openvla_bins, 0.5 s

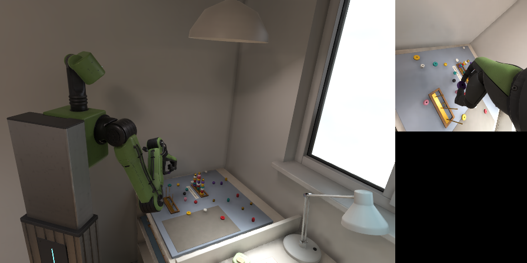R -161 238 1332, 3 98 20, 58 -18 80, 9, tips 17 29 106, 18 62 108, 6 44 67, -10 41 59. Base. Camera 1624, 7 -94 -33

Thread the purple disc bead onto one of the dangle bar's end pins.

127 166 129 155 141 142 13 128 128 128 128 128 128 128 128 128 128 128 128 128 128 128
